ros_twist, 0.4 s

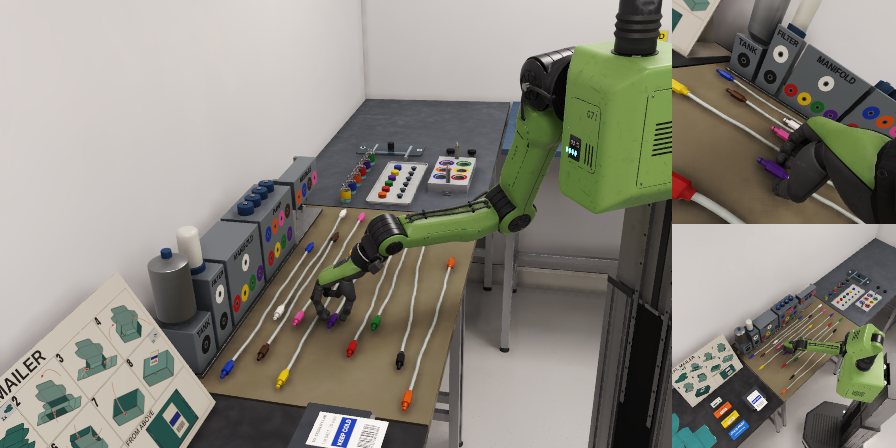R 464 -337 875, 9 3 -100, 82 -56 6, 23, tips 14 29 124, 23 66 125, 6 66 125, -10 40 66. Base. Camera 814 930 1720, -25 -87 -43, -95 31 -6

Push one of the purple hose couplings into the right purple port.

twist: {linear: {x: 0.002, y: 0.000, z: 0.000}, angular: {x: 0.00, y: 0.00, z: 0.00}}
gripper: {position: 0.008}
thumb: {thumb_x: 0.000, thumb_y: 0.021, thumb_z: 0.002}
index: {index_x: 0.000, index_y: -0.025, index_z: 0.001}
middle: {middle_x: 0.000, middle_y: -0.019, middle_z: 0.001}
ring: {ring_x: 0.000, ring_y: 0.000, ring_z: 0.000}
cmd_vel: {linear: {x: 0.000, y: 0.000}, angular: {z: 0.000}}
